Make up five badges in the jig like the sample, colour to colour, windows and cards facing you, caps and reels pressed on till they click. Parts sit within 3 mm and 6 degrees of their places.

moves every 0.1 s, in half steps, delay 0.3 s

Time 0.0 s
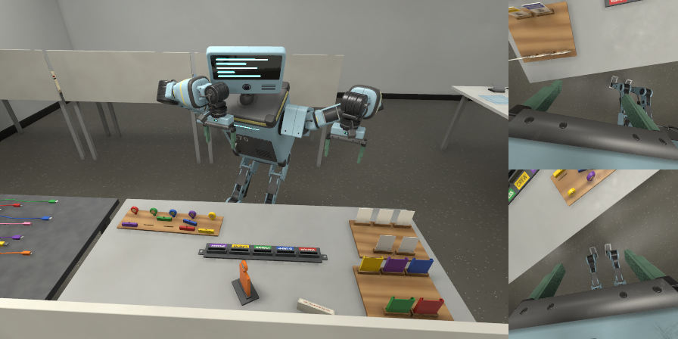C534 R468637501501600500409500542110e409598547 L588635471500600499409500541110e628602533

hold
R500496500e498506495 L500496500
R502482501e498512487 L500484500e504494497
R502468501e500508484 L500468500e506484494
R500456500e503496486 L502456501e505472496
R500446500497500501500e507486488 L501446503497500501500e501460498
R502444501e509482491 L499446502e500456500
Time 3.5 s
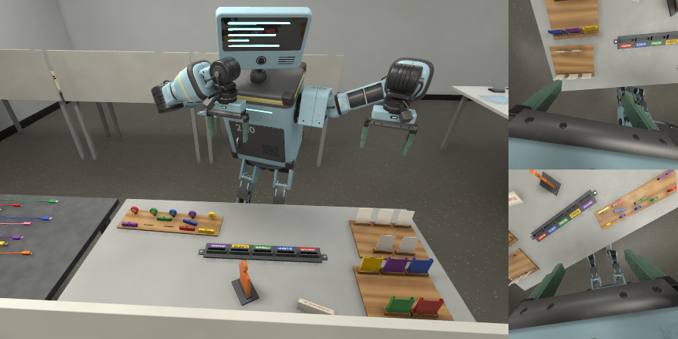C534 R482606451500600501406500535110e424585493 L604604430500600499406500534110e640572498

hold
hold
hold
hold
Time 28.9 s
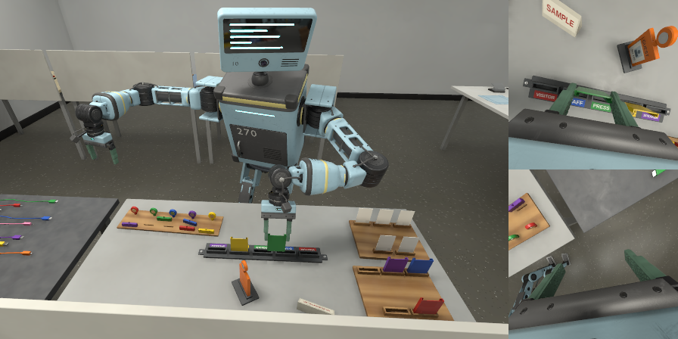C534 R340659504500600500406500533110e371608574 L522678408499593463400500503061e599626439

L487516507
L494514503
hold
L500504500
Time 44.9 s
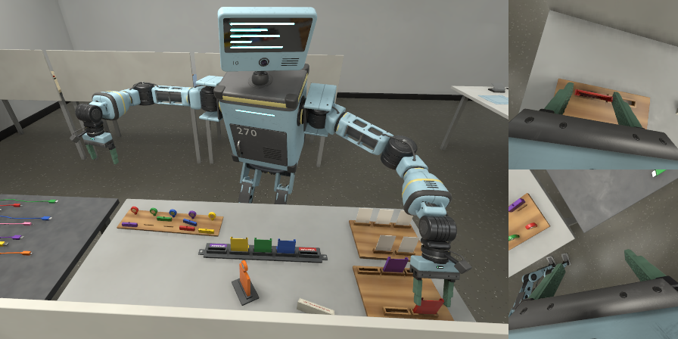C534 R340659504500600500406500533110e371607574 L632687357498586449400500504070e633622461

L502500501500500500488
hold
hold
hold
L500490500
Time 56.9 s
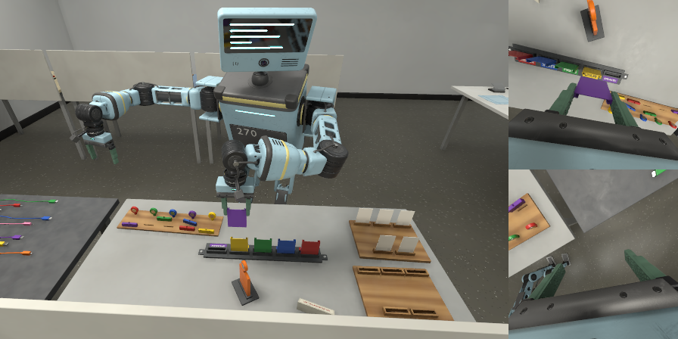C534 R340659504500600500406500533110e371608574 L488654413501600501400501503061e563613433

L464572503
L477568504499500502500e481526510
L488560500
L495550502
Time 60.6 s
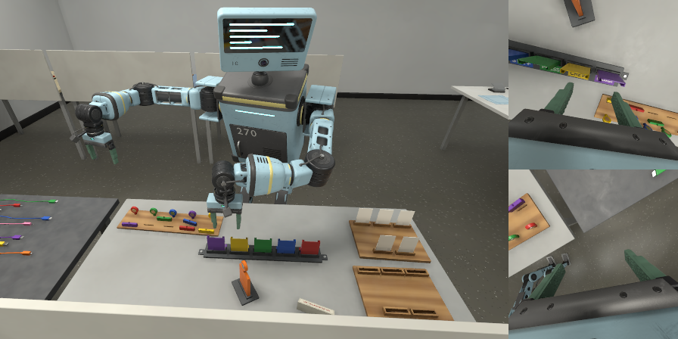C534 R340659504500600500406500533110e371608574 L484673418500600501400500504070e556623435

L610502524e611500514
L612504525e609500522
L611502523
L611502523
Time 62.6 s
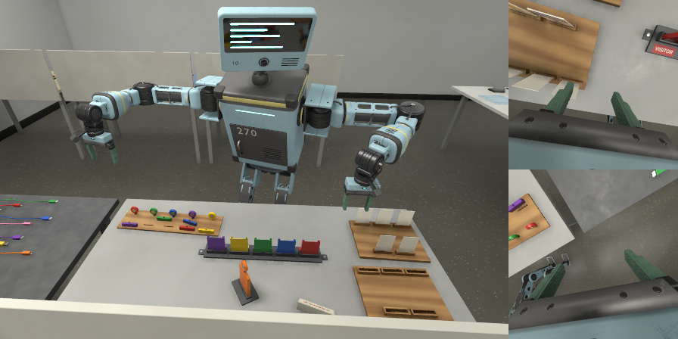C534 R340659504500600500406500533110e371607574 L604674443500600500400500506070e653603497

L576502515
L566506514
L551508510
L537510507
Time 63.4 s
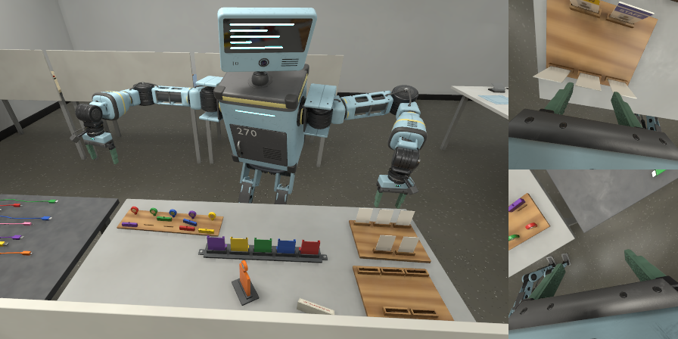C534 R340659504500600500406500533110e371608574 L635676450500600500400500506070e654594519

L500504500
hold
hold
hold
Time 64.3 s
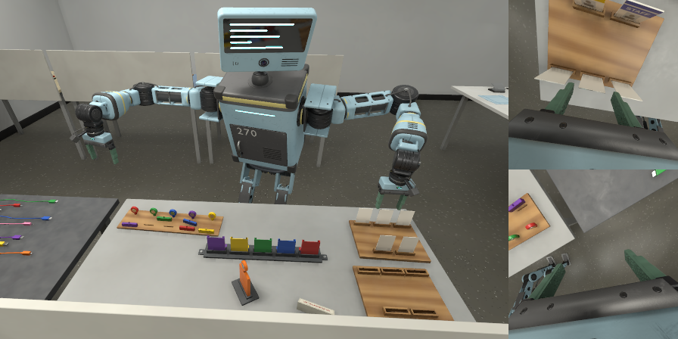C534 R340659504500600500406500533110e371608574 L636678450500600499400501506062e654594520

hold
hold
L500500500
L500500500500500500488
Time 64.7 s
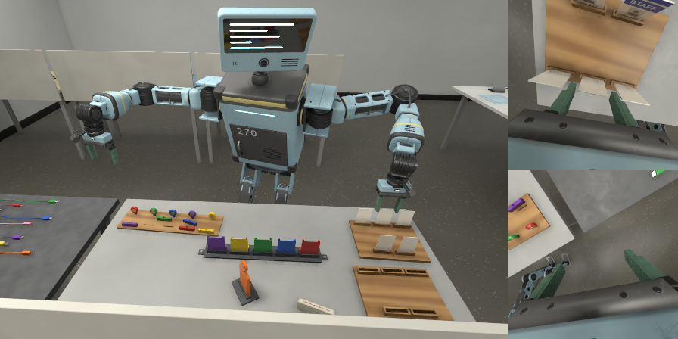C534 R340659504500600500406500533110e371608574 L636683451501600496400501507062e654594520

hold
hold
hold
L500498500500500500496
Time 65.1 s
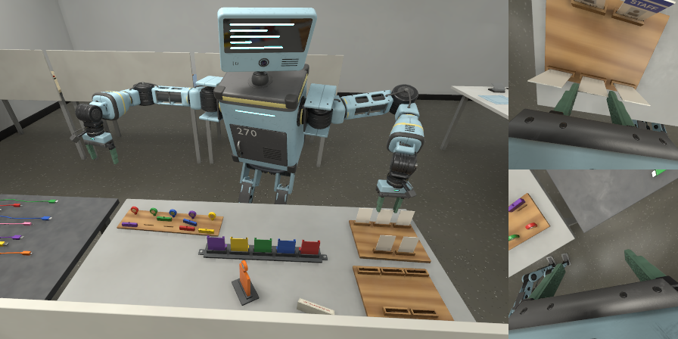C534 R340659504500600500406500533110e371608574 L636683451501600496400501507053e654594520

L498480499e500504512
L496462495
L479452479
L458452461
L436462442502498501500
L422474434
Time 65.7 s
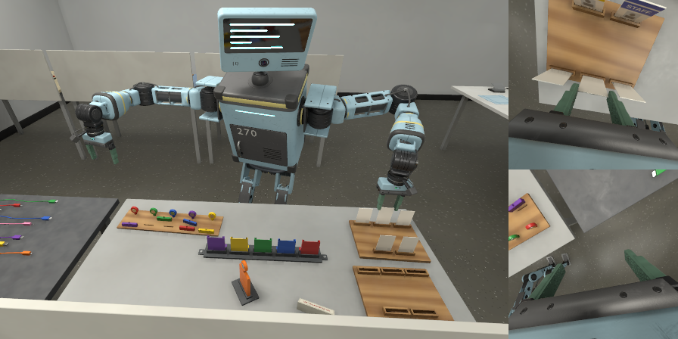C534 R340659504500600500406500533110e371608574 L636679450501600495400501507053e654594521

L414480432
L412482433501500498500
L409484438503498499500
L404484442
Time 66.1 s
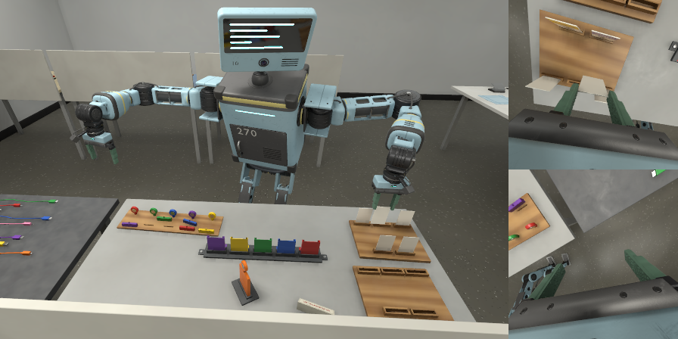C534 R340659504500600500406500533110e371608574 L623670439500600496400500506053e654597509

L403482448
L399482455500500500500
L398484462
L397484468502498501500e442522411
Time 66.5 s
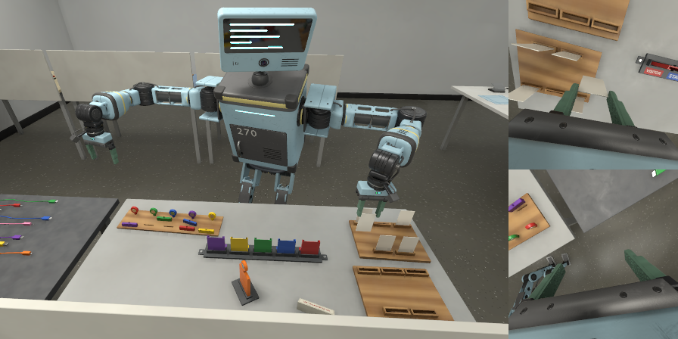C534 R340659504500600500406500533110e371608574 L603666425500600498400501505053e650606487

L401486472
L407484478
L416490486
L427492487500500500500
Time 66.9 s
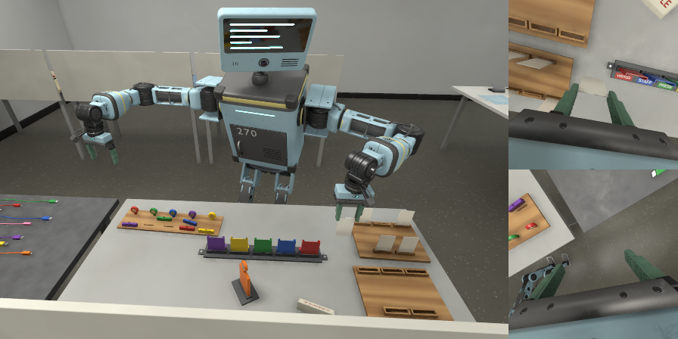C534 R340659504500600500406500533110e371608574 L581663417500600499400500504053e639613467

L441496490
L456502494502500501500
L472508496
L483512497
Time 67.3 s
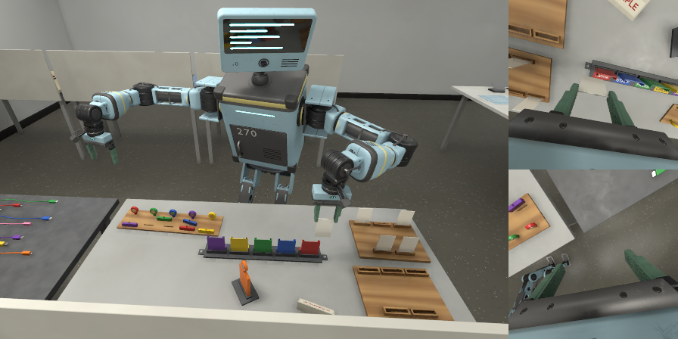C534 R340659504500600500406500533110e371608574 L563660413500600499400500504053e627616454

L491510500
L498506499
hold
hold
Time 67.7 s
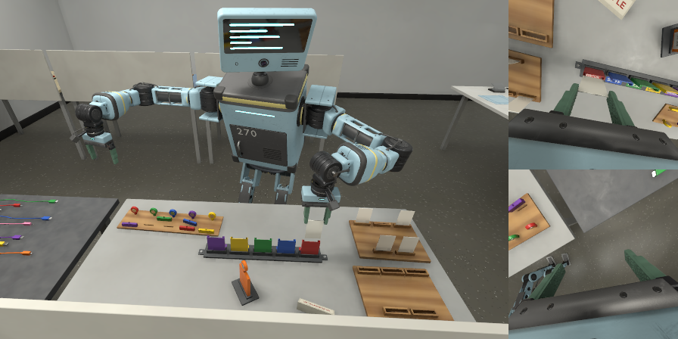C534 R340659504500600500406500533110e371608574 L555662412500600500400500504053e622617449

L500500500
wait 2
L500504500
L502510501
L502514501
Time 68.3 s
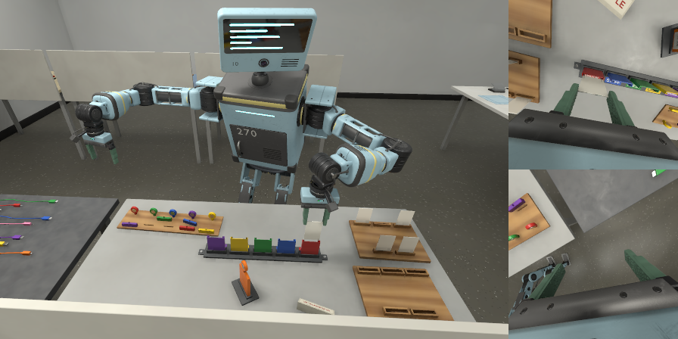C534 R340659504500600500406500533110e371608574 L555663412500600500400500504053e621618449

L500518500
L499532502499500502500
L499546502
L500556500
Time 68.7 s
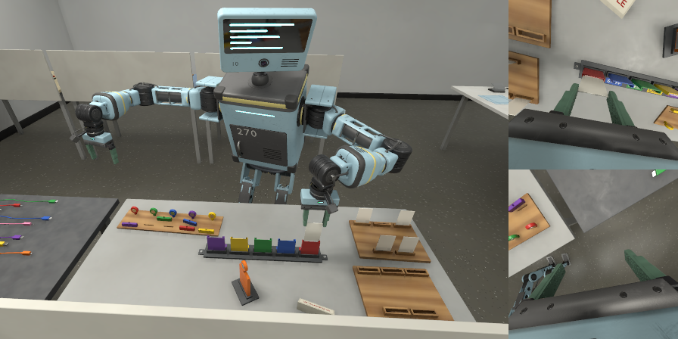C534 R340659504500600500406500533110e371608574 L555665412500600500400500504053e622618450

L500558500
L500552500
L500540500
L500526500
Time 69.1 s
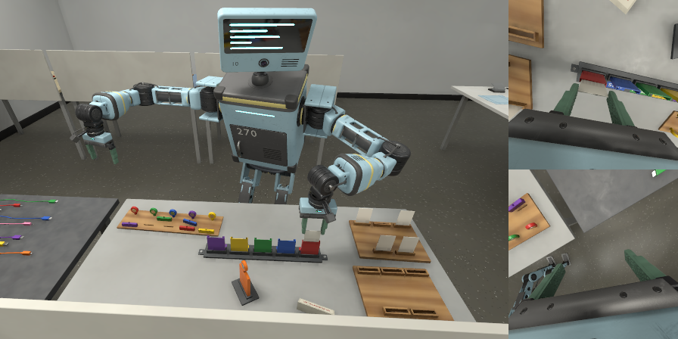C534 R340659504500600500406500533110e371608574 L555675412499600500400499504053e622622450

L500514500
hold
hold
hold
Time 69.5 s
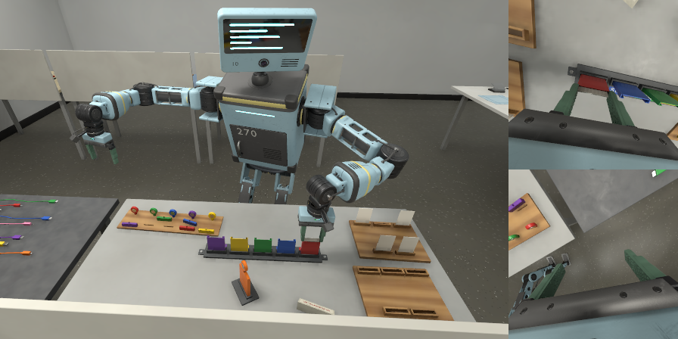C534 R340659504500600500406500533110e371608574 L555683412499600500400499504053e622625451

L500500500500500500510
L500500500500500500509
hold
hold
L500490500
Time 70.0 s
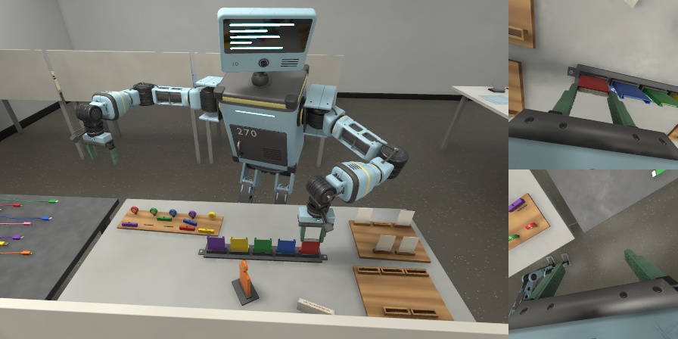C534 R340659504500600500406500533110e371608574 L555683412499600499400500504062e622625451

L502472501e503482499
L521460500
L552460501
L581472506
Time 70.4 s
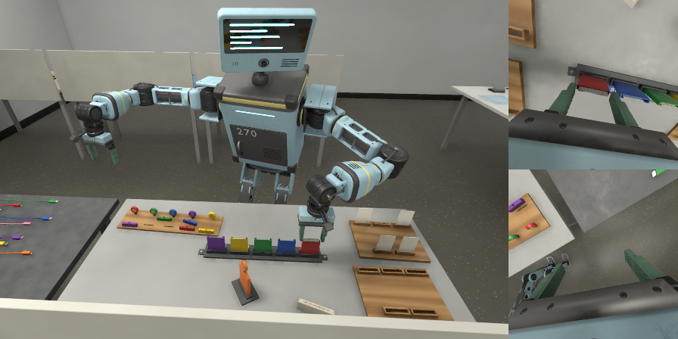C534 R340659504500600500406500533110e371608574 L555682412499600500400499504062e622625451

L602486506
L611496507500502500500
L612500505
L609500506501502498500
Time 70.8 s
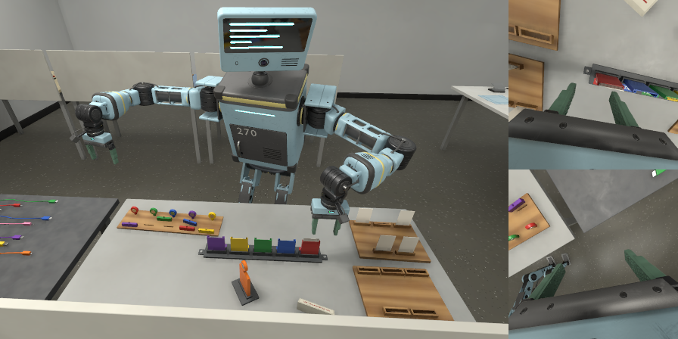C534 R340659504500600500406500533110e371608574 L568674413499600499400499504062e629620456

L612500505
L607502505
L598502504500502500500
L587502505
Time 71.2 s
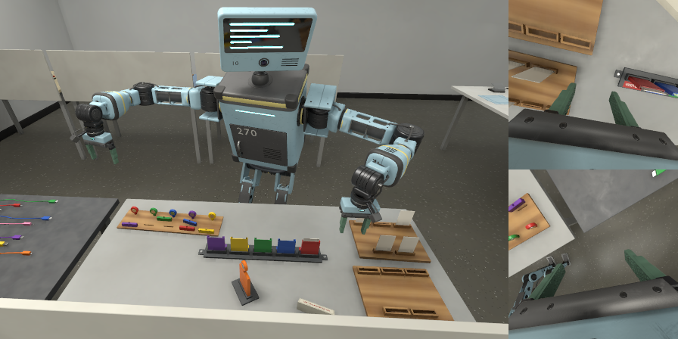C534 R340659504500600500406500533110e371608574 L592674414500600499400500505062e642614470

L578502504
L564506504
L549508502
L534510501
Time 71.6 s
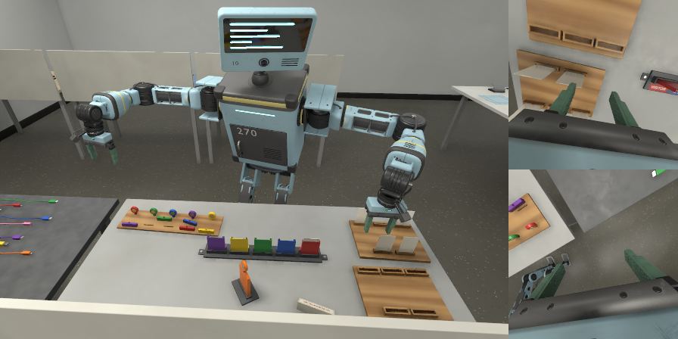C534 R340659504500600500406500533110e371608574 L613674415500600499400500506062e648609482

L521512500
L511512501
L504508500
L500506500
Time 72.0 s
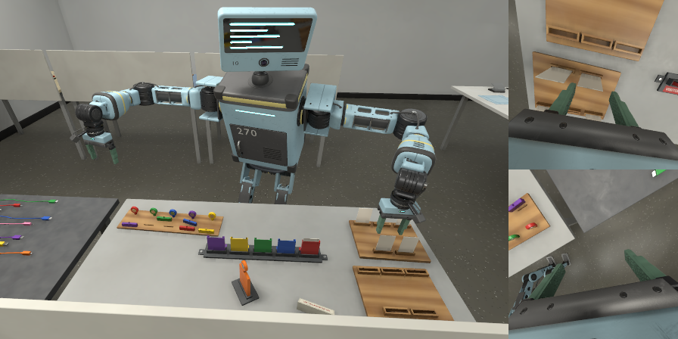C534 R340659504500600500406500533110e371608574 L623676416500600499400500507062e650606486

hold
hold
hold
L499510502496500500500
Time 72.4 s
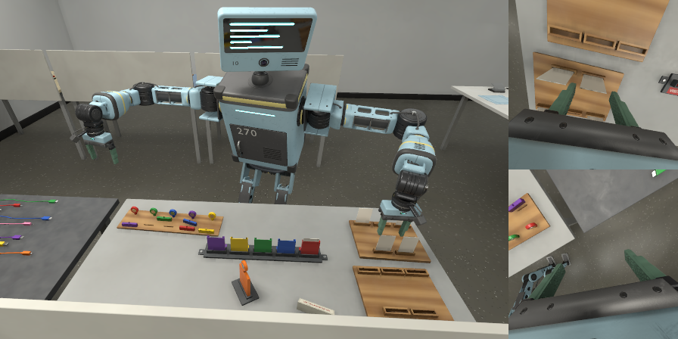C534 R340659504500600500406500533110e371608574 L624678416500600500400500506062e650606486

L500520504491500500500
L500524504
L499522502
L499514502
L500504500
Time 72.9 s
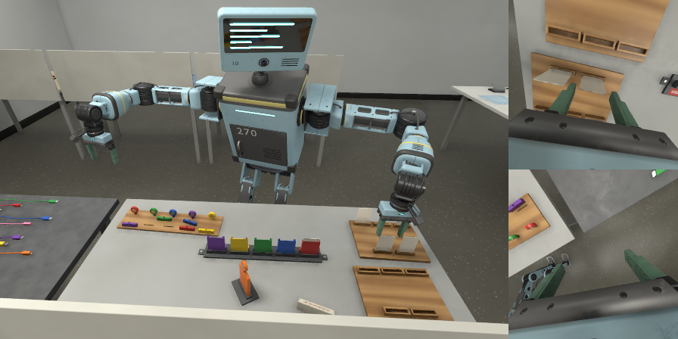C534 R340659504500600500406500533110e371608574 L624680416500600496400501506062e650606488

L500500500
hold
L500500500500500500488
hold
hold
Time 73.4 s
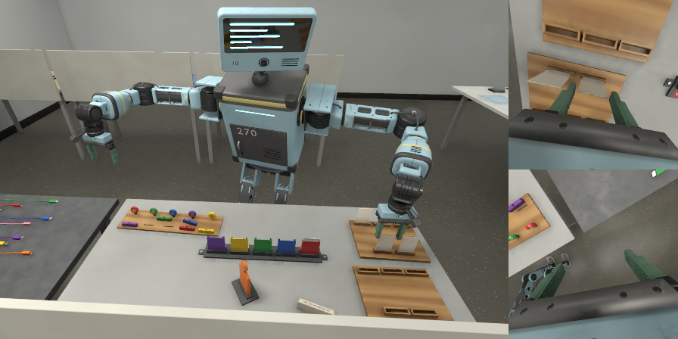C534 R340659504500600500406500533110e371608574 L624683416500600496400501506062e650606487

hold
L500496500
L500478500500500500496
L496458500
L471442498
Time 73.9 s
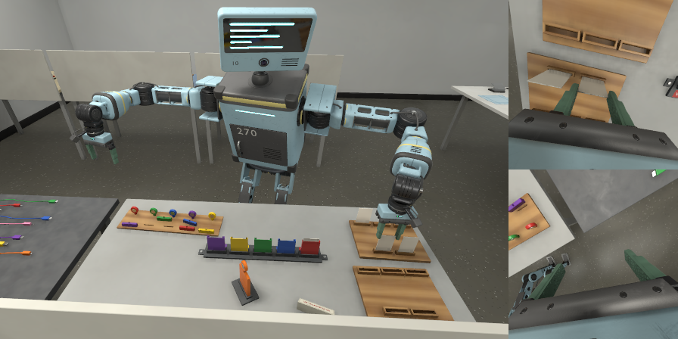C534 R340659504500600500406500533110e371608574 L624683416500600496400501506053e650606487

L445434497
L420444497
L402460496503500499500
L393472495
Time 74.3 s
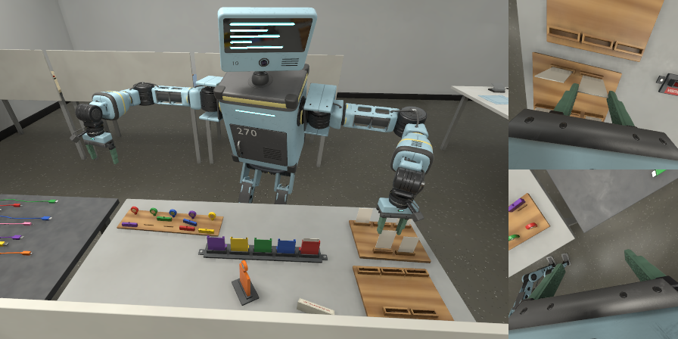C534 R340659504500600500406500533110e371608574 L621675416500600495400500506053e651605488

L390478496
L390480496502498501500e459520429
L388480495
L389478493
